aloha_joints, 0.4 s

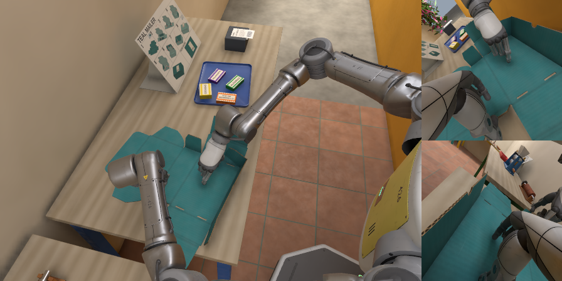R joints 68 45 -88 101 81 -31 -21, 609 -44 18, 12 1 -99, 4 100 1, 50, tips 11 4 134, 15 93 135, 7 47 77, -11 43 69. L joints 58 35 -50 77 81 -76 -41, 705 141 69, -2 21 -98, -9 97 21, 20, tips 16 -28 119, 17 -82 123, 7 -47 80, -11 -44 72. Torso joints 714. Base. Camera 283 446 957, 34 -52 -78, -86 -52 -3
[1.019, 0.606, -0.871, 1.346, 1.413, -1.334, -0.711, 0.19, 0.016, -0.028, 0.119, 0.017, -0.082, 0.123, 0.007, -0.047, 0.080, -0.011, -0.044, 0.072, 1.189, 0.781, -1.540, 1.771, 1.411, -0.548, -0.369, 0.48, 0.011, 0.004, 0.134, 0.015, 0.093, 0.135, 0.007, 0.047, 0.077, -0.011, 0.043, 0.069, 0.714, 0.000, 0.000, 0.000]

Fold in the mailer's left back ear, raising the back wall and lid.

[0.894, 0.683, -0.719, 1.318, 1.625, -1.239, -0.948, 0.25, 0.015, -0.021, 0.122, 0.017, -0.082, 0.123, 0.007, -0.047, 0.080, -0.011, -0.044, 0.071, 1.175, 0.764, -1.552, 1.741, 1.422, -0.546, -0.392, 0.46, 0.011, 0.007, 0.134, 0.016, 0.094, 0.135, 0.007, 0.047, 0.078, -0.011, 0.043, 0.069, 0.712, 0.000, 0.000, 0.000]
